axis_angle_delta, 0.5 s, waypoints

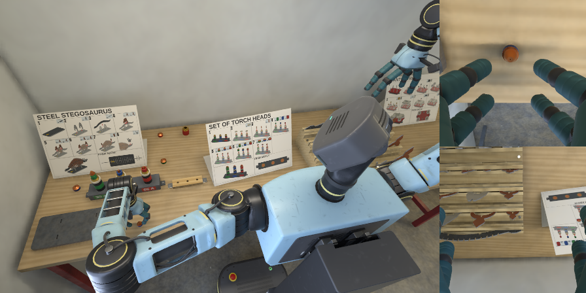R 328 -341 532, 0 0 -100, 0 100 0, 112, tips 19 -66 131, 19 66 131, -19 66 131, -19 -66 131. L 259 538 73, -1 0 -100, 1 -100 0, 35, tips 19 25 131, 19 -26 131, -19 -26 131, -19 26 131. Base. Camera -181 344 922, 66 -17 -74, -20 -98 5

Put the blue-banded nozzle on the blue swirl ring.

right position: 0.0 0.0 0.0; rotation: -0.77 0.64 -0.01 0.1
left position: -1.0 0.2 -5.3; rotation: 0.13 -0.99 0.03 0.8; gripper: 3.4; index: 0.0 0.0 0.0; middle: 0.0 0.0 0.0; ring: 0.0 0.0 0.0
base: 0.0 0.0 0.0
